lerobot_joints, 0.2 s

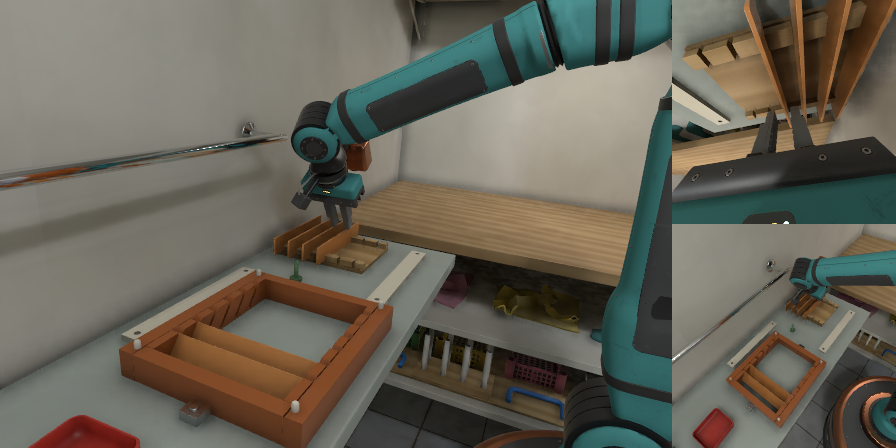R joints -10 -3 118 -35 68 103, 606 -22 70, 10 -52 -85, 98 20 0, 20. Camera 96 704 345, 56 -77 -30, -80 -60 6
{"j1.pos": -10.2, "j2.pos": -3.1, "j3.pos": 118.4, "j4.pos": -34.7, "j5.pos": 67.9, "j6.pos": 103.2, "grip.pos": 18}

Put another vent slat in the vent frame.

{"j1.pos": -10.2, "j2.pos": -2.6, "j3.pos": 119.5, "j4.pos": -35.0, "j5.pos": 66.7, "j6.pos": 104.1, "grip.pos": 18}
